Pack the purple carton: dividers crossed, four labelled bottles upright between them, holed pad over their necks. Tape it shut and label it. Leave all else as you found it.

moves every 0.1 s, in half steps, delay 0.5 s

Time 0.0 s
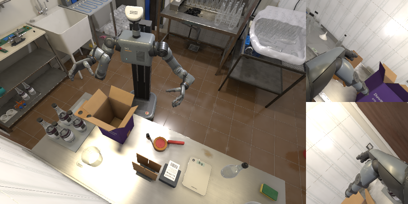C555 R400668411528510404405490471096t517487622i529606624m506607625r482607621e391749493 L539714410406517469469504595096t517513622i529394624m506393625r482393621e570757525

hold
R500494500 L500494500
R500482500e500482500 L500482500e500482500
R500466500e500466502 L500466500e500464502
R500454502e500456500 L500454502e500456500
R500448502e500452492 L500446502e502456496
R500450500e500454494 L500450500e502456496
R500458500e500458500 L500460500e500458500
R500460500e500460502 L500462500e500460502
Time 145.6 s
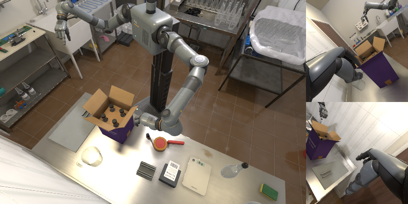C555 R347671498500594466500466406066t517491623i529602625m506544575r487541566e408684574 L493689346466593515584537461020t517472624i525435625m506435625r486434621e565633402

hold
hold
hold
R500510500e500510500 L500510500e500510500
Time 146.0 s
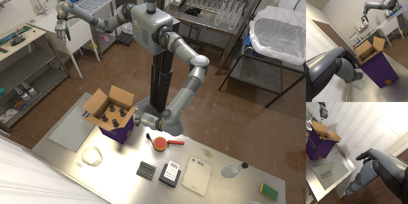C555 R348671498500594466500466406066t517491623i529602625m506544575r487541566e408684574 L493689346466593516584538461020t517472624i525435625m506435625r486434621e565633402

R500526500e500526500 L500526500e500526500
R500540500e502540500 L500540500e500540500
R500550500e504546500 L500548500e500546500
R500552500e504546502 L500550500e500546500
R500546500e502542502 L500546500e500544500
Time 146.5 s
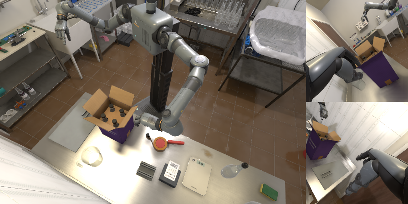C555 R348671498500594466500466406066t517491623i529602625m506544575r487541566e408684574 L493689346466593516584537461020t517472624i525435625m506435625r486434621e565633402

R500538500e500540500 L500540500e500540500
R500538502e500540500 L500538500e500538500
R500538500e498540500 L500536500e500538500
R500532500e496538500 L500532500e502536502
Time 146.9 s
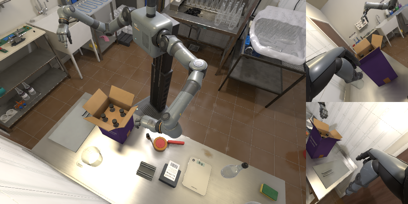C555 R348680498500594466500466406066t517491623i529602625m506544575r487541566e408692574 L493697346466593516584537461020t517472624i525435625m506435625r486434621e565641402

R500518500e494526498 L500518500e502524502
hold
hold
hold
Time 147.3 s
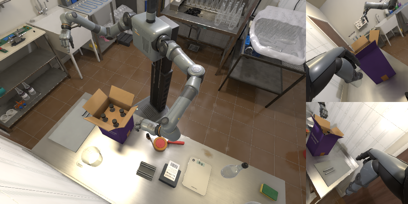C555 R348689498500594466500466406066t517491623i529602625m506544575r487541566e408701574 L493707346466593516584537461020t517472624i525435625m506435625r486434621e565651402

hold
hold
Lt504499500i500495500m500499500
Lt528486497i502474500m500488503r500495502
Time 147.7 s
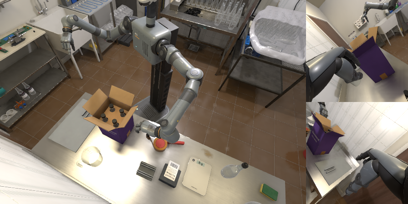C555 R348694498500594466500466406066t517491623i529602625m506544575r487541566e408707574 L493711346466593515584537462020t517472624i525435625m506435625r486434621e565656402

Lt547468485i505452494m500455503r498482503
Lt547450469i507436478m500436493r496452497
Lt523442457i505451475m500430477r493431478
Lt498453463i503472481m500456477r495445478
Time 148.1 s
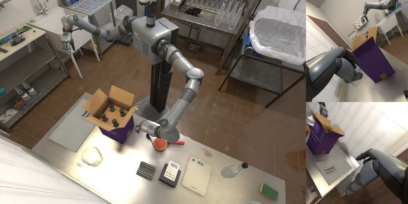C555 R348694498500594466500466406066t517491623i529602625m506544575r487541566e408706574 L493711346466593515584537461020t517472624i525435625m506435625r486434621e565656402

Li501489491m500479485
Lt490488491i501494494m500491491r499490491
Lt493495497i501496495r499494494
L502490500m500496496
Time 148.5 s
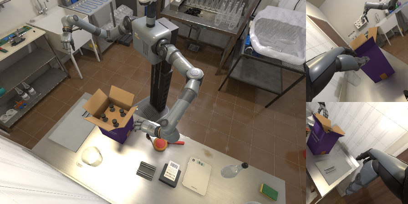C555 R348694498500594466500466406066t517491623i529602625m506544575r487541566e408706574 L493711346466593515584538461038t569436605i531379615m506384626r483403623e565656402

L508474500500498500500e510490507
L518452499500496500500r500499499e515480511
L534430496500494500500r500499498e519466517
L542452496500492500500e521474517
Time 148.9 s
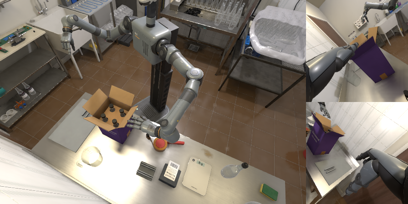C555 R348694498500594466500466406066t517491623i529602625m506544575r487541566e408706574 L493711346466593515584537461027t562399575i533360599m506350604r479359601e565656402

L542512496500492500500e519502511
L532552496502494500500r500499498e516528507
L518554495e512542503
L508536496e508532504
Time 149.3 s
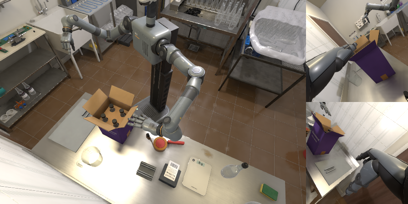C555 R348694498500594466500466406066t517491623i529602625m506544575r487541566e408706574 L496704346466593515585538463028t558397574i533358596m506347602r478355597e567653403

L502514500e504514504
Lr500498497
hold
hold
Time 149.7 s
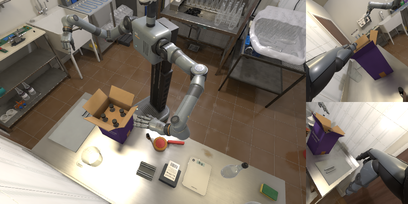C555 R348694498500594466500466406066t517491623i529602625m506544575r487541566e408706574 L504706345465593513587538468028t558397574i533358596m506347602r478357599e571653406

Rt505503501i500502499m500500501
Rt533523501i501512495m500499515r500499507 L500502498
Rt556552489i503529484m500529545r500508533
Rt554578469i504538475m500581544r497549552
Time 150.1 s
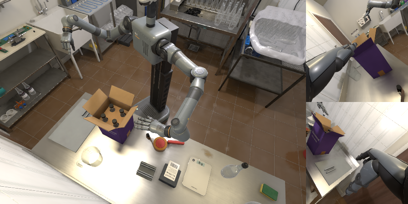C555 R348694498500594466500466406066t517491623i529602625m506544575r487541566e408706574 L504709345465593513587538468028t558397574i533358596m506347602r478358600e572657406

Rt519587453i504531476m500602515r492593532
Rt490567460i502518483m500580488r491596499
Ri501506493r494562478
Ri500504495m500512490
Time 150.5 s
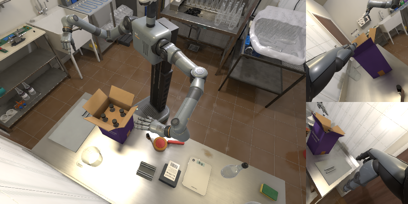C555 R348694498500594466500466406057t535501625i529606624m506542583r487540570e408706574 L504710344465593514587538468028t558397574i533358596m506347602r478359601e572657406

Rt491506498i500503496m500507493r499506494
R504498492500496500500i500503496
R511494479500492500500t496502499r500501499
R518492459500484500500
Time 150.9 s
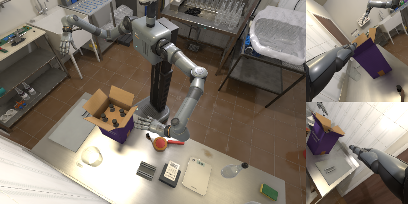C555 R348694498500594466500466406031t571594579i533640600m506643611r479632608e408706574 L504710345465593514587538468028t558397574i533358596m506347602r478359601e572657406

R528490438500476500500
R537490422498470500500
R539492414498468498500
R541498410500466498500
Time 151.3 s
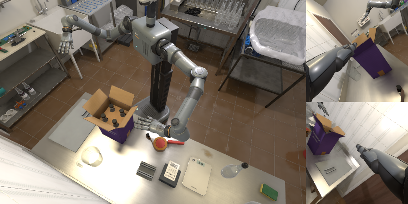C555 R349693497501594466502466406027t559603575i533641599m506652602r478644597e407706573 L504710345465593514587538468028t558397574i533358596m506347602r478359601e572657406

R541504410498466500500
R541512410498466500500
R541518412498466500500
R539524412498466500500
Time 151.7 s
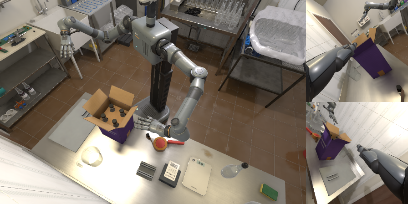C555 R355691482507594466520465409027t558603574i533640600m506652602r478644597e403704566 L504710345465593514587538468028t558397574i533358596m506347602r478359601e572657406

R539532412498468500500
R539538416498468500500
R537544418498470500500
R535546422498472500500
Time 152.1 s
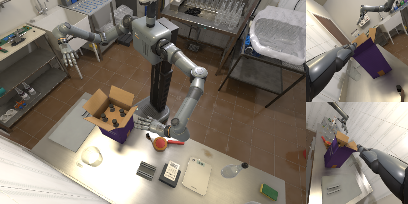C555 R365693462517594469543465417027t558603574i533640600m506652602r478644597e399700552 L504710345465593513587538468028t558397574i533358596m506347602r478359601e572657406

R532546430500474500500
R527540444500478500500
R518528461498486500500
R509516479498494500500
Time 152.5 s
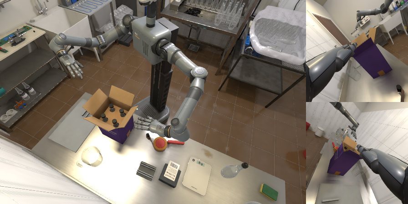C555 R374700444525593473562463431027t558603574i533640600m506652602r478644597e398696535 L504710345465593514587538468028t558397574i533358596m506347602r478359601e572657406

R504506494500498500500
R500500502
hold
hold
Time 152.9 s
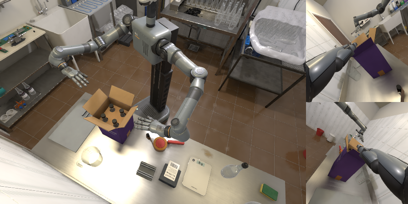C555 R381710429530593478574463444027t558603574i533640600m506652602r478644597e401689519 L504710344465593514587538468028t558397574i533358596m506347602r478359601e572657406

R502514494 L492514500e500518500
R509532486 L482532501e500542498
R519550477500498500500 L466550504e498562500
R530560470 L451558507498502500500e488558495
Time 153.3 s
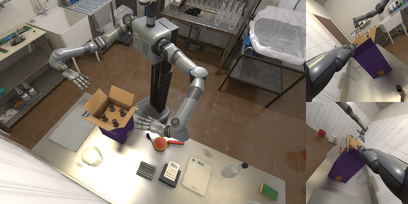C555 R381711428531593478575463445027t558603574i533640600m506652602r478644597e402687516 L504710345465593514587538468028t558397574i533358596m506347602r478359601e572657406

R546548463500498500500 L437546518
R560524459498496500500 L426520528
R570510462498496500500 L424508538
R574502464500496502500 L426502540m500499498
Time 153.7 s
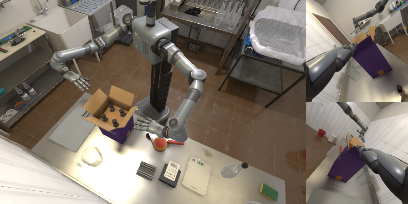C555 R383716426531593478575462445027t558603574i533640600m506652602r478644597e403687515 L501714345465593514587538468028t558397574i533358596m506347602r478359601e572662406

R570500466m500501499 L432506536m500499498
R564502466500496500500m500501498 L436518530
R556504467m500502498 L446530525e482516493
R552504471500496500500 L457538519
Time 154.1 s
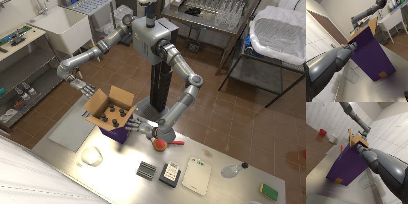C555 R394725418531593479576462448027t558603574i533640600m506652602r478644597e407691511 L487723349466593514587537467027t558397574i533358596m506348602r478359601e569671405

R550506473500494500500m500502498 L473540512m500499500
R548508473500494500500m500501498 L488536507
R548510473m500500499 L496522502
R548512475500496502500i500502497 Lm500502502r500498497
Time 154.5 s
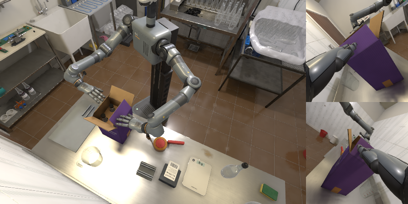C555 R408725410532593479577462449026t558603574i533641600m506651603r478644597e412695508 L473725357465593514587538467027t558397574i533358596m506348602r478359601e567674404

R541516476500496500500m500499501 L500508500m500504504r500498497
R537520478498498498500i500502497m500499502 Lm500503503r500498496
R533524482498500496500i500502497e510500493 Li500501501m500502502r500498496
R529528486498500496500i500502496e504498496 Li500500501r500498496
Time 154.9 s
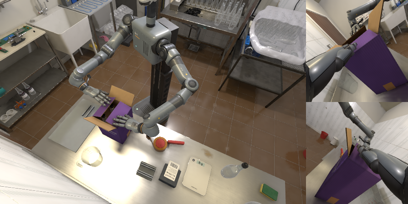C555 R419726404533592480578461452028t558603574i533641599m506655599r478644597e416694503 L468732359464592514586539467029t558397574i533357596m506345600r478357599e564678403

R521530489498500496500i500502496e500496498 Li500501501m500502502r500498496
R510534493496500496500i500502496e498494498 Li500500501r500498495
R502532496t499501500i500502496e500494496 Lm500503503
R500528498498500498500i500502496e502494494 Lr500497494
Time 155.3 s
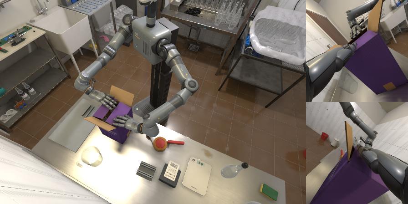C555 R428729400535591479579459454028t558603574i533641599m506654600r478644597e421694500 L467732359463592513586539467028t558397574i533357596m506346600r478357599e564679403

R500520500t500501500i500502495 Li500500499m500502502r500500501
R498512500i500502494 Li500498498r500502504
Rt501500500i500503494 Lr500502504
Rt499500500i500501498 Li500499498
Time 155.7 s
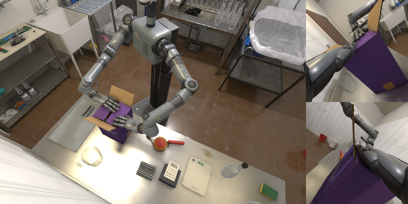C555 R432735398539589477577455455028t558603574i533643597m506653601r478644597e421693499 L467733359464592514586538467028t558397574i533357597m506347601r478355597e563679403

Ri500499502 Li500498498
Rt499500501
Ri500499503 L500504494i500499498m500500501
Rt498500501i500499502r500499501 Li500498498
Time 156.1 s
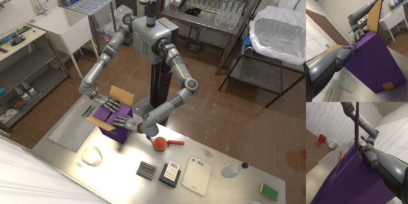C555 R433737398540589477577454455029t559603573i534644593m506654600r478645596e421693498 L468733359465593513587537467027t558397574i533358598m506348602r478355596e563679403

Ri500498503 Lm500501502
Rt500499500 Li500499499m500501502
Rr500498501 L498502498i500498497
Rt501499500i500499502 Lm500502502
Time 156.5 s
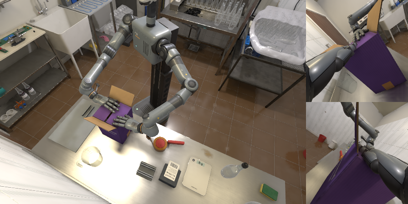C555 R433737398540589477577454455029t559603574i534644593m506654600r478645596e421693498 L468733359465593513587537467027t558397574i533357597m506348602r478355597e563679403

Ri500499502r500499501 L506496496500498500500m500505505
Rt503499500m500499501r500498502 L520488493500496500500m500501500
Rt504499500 L543480484500490498500i500498497m500499498
Rm500499500r500498503 L566468472500484498500m500497495
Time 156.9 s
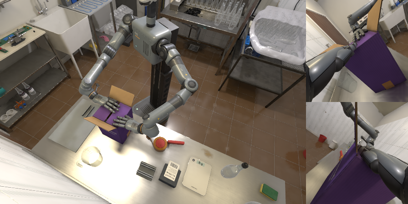C555 R433737397540589477577454455028t555604574i533643595m506654601r478645596e421692498 L468733358465593513586537467028t558397574i533357596m506347602r478355597e563679403

Rt504499500i500499500 L571464458500478500500i500498498m500496495
Ri500499500r500498503 L561472446500470500500m500496495
Rt502500500i500499501m500500501r500499501 L540484432500466500500i500498497
Rt502500500 L513494421500464500500
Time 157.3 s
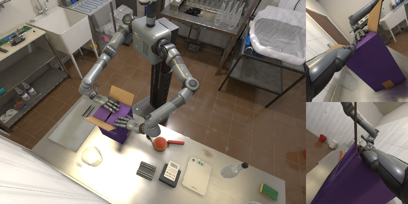C555 R433737397540589478577455455028t554604574i533643596m506653601r478644597e422692497 L471731357464593513587538469025t558397574i533357597m506352607r478355597e565678404

Rt503499500m500500501 L483502415500466500500i500501500
L457510413500472500500i500501501
Rr500500501 L433514420500476500500
Rt502499500 L416516437500482498500
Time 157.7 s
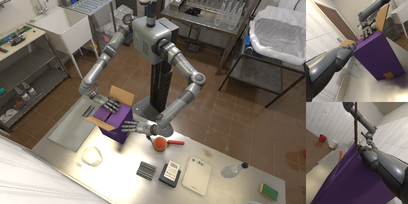C555 R433737397540589478577454455028t557603574i533643596m506653601r478644598e421692498 L485725347463593505592538486027t558397574i533356596m506351606r478355597e573670407

Rm500501499 L404512470
Rt500500501 L395506506496502500500
Rm500499500 L394502528496510500500
Rt499500500r500499500 L396500538498512500500e449510487
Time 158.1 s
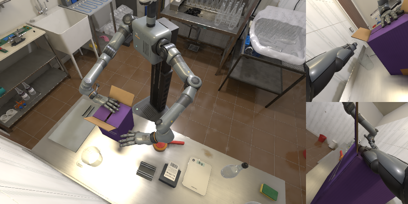C555 R433737397540589477577454455029t559603574i533643596m506653601r478644597e421692498 L481725328462592497592538508026t558397574i533357596m506350606r478355597e567673404

Rt501500500m500499501 L407498545500512500500e462504492
Rt500500499 L429494554500514502500e482502495
Rt501500500r500501498 L464486564500516502500
L506478568500514500500
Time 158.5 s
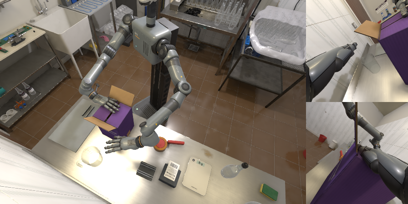C555 R433737397540589477577454455029t560603574i533643596m506654600r478644597e421692498 L460727324463593496592537512026t558397574i533357596m506350606r478355597e552680398

Ri500500499 L532478570500514500500
Rt499500501r500501497 L538484568500514500500t501500500
Rt500500501r500502496 L539496560500516500500
Rr500502496 L537510552500518500500t502500500
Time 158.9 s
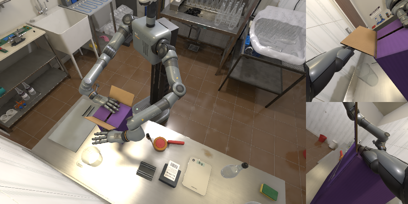C555 R433737397540589477577454455028t558603573i533642597m506653601r478643599e421692498 L443726336462593500593538502026t558397574i533357596m506350606r478355597e544681396

Ri500500501r500502495 L534524540500520500500e527498514
Rt499500501i500500501r500503494 L530534528500522500500t503501500
Ri500501500m500500499r500502494 L525538516500522500500t506502499
Ri500499501r500501499 L518538507500520500500t504501500
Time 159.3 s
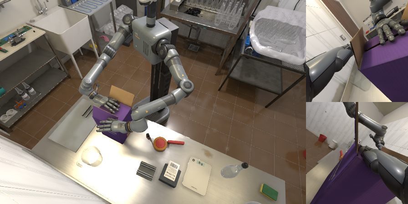C555 R433737397539589477577454455028t559603574i533642596m506653602r478643599e421693498 L449722350463593503592537492026t557396574i533357596m506350606r478355597e556677399

Rt499500500m500499500r500501499 L510528499500514500500
Rt501499500m500499502r500500502 L506524496t508503500
Rt502499500i500498502m500499502r500501500 Lt507503500
Rr500501500 Lt508503500
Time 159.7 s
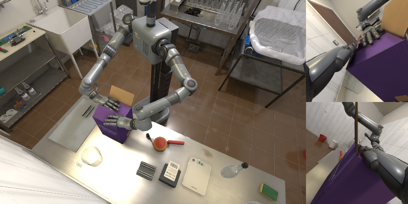C555 R433737397539589477577455455029t559603574i533643596m506654601r478645595e421692498 L456727359464593509590538479025t555395574i533357596m506350606r478355597e562677402

Rt503499499r500500501 L504514496
Rt503499499i500498502r500501499 Lt508503500
Rm500499501r500500499 Lt509504501
Rt505499500i500498503r500500499 Lt510505501m500497496
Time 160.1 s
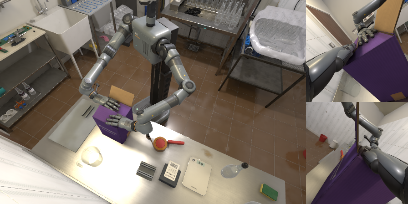C555 R433737398539589478577455455028t555604574i533643595m506654600r478644596e422692498 L457729360463592513588539473024t552394574i533357596m506350606r478355597e560681402

R492508504i500499502m500499501 Lt511505500m500497495
R483504515502502502500i500499502 Lt511505500m500497495
R470496528504502504500 Lt509504500m500500499
R458486538504500504500t505498500i500500501r500502497 Lt508504500m500498496
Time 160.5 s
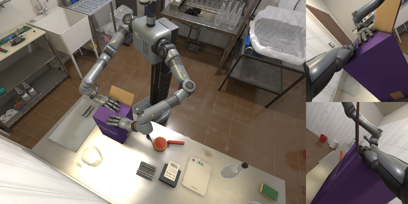C555 R433737398539589477578455456028t555604574i533643596m506653601r478644597e421692498 L458730360464592513588538473025t554395574i533357596m506350605r478355597e560681402

R443472543504498504500i500499501m500500499r500502496
R427460544504496506500t507497500i500500499r500502496 L498502504t504502500m500497495
R419456543502492506500i500502498 L498504502t502500500m500497495
R415464547502492504500t499500500m500501500 Lm500497495
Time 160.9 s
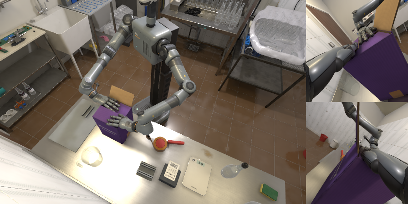C555 R431737399538590478578456455026t555604574i533642597m506652602r478643599e420694500 L459731359464592513588538473029t561398574i533357596m506349604r478355597e560681402

R413476551502492502500t497501500 L500504498t500499499m500497494
R413484555500490502500 Lm500497494
R428488568500490500500i500502497 Lt499499500m500499497
R453492585502488500500e467512558 Lt498499500m500500499
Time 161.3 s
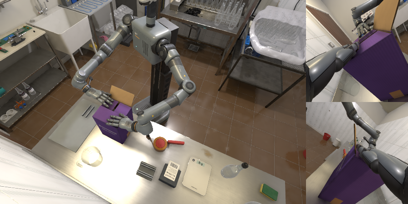C555 R418730408534592481581461455027t560602574i533640600m506652601r478642600e414694506 L458731360464592512588538472031t565401574i533357596m506349604r478355597e560681402

R486496595502488500500 Lt496498501
R520500597500490500500i500501498 Lt493497501i500501501m500498498
R549504593500490500500i500501498 Lt493497501m500498497
R565506584502490500500 Lt493498501m500498496
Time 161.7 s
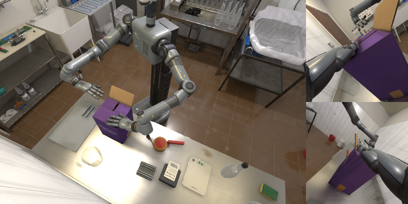C555 R399725420534593484584462461029t559603574i533643597m506653601r478642600e407687508 L458731359464592512588538472030t565399573i533357596m506348603r478355597e560681402

R581506557502490498500 Lm500499498
R593506515502492498500 Lt494498500
R599506480502494498500 Lt496498500m500498497
R595504453 L500504496t498499500m500498496
